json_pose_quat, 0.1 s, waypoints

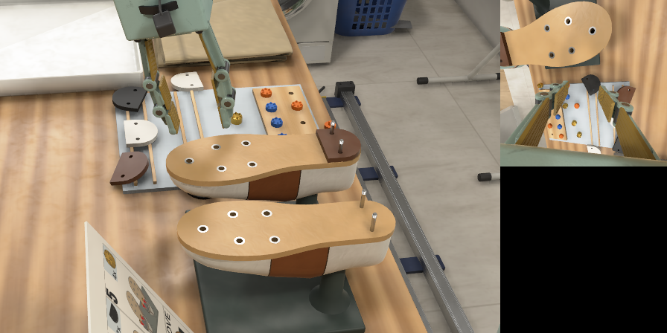R 673 -213 1026, -24 1 -97, 94 -24 -23, 71. Base. Camera 818 810 1737, -17 -77 -62, -98 18 5
{"arm": {"position": [0.673, -0.213, 1.026], "rotation": [0.078, -0.781, -0.613, 0.092], "gripper": 0.071}, "base": [0.000, 0.000, 0.000]}

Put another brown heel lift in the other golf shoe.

{"arm": {"position": [0.720, -0.235, 0.999], "rotation": [0.084, -0.798, -0.586, 0.112]}, "base": [0.000, 0.001, 0.000]}
